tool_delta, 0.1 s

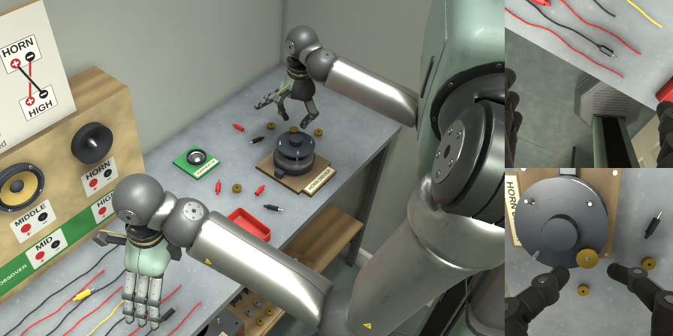R 124 863 1011, 0 100 0, -83 0 56, 35, tips 0 -28 145, 23 103 129, 0 25 146, -23 102 129. L -160 800 478, 0 100 0, 25 0 97, 126, tips 0 76 145, 23 -74 147, 0 -74 147, -23 -74 147. Base. Camera 1001, 1 72 69, 100 -1 0

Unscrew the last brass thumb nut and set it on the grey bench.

R500500502500500500501t500500500i500500500m500500500r500500500 L500500500500500500500 B500500500
